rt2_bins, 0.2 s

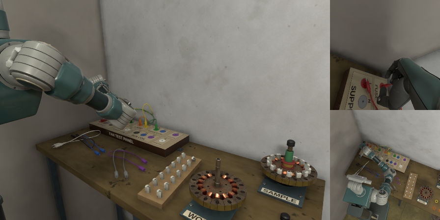R 592 201 119, 31 0 -95, 53 83 17, 12, tips 17 27 106, 17 66 108, 6 43 74, -10 40 66, -21 39 59. Base. Camera -244 -690 439, 84 47 -28, 48 -88 -3

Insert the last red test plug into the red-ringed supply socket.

0 130 125 128 141 146 110 221 128 128 128 128 128 128 128 128 128 128 128 128 128 128 128 128 128 128
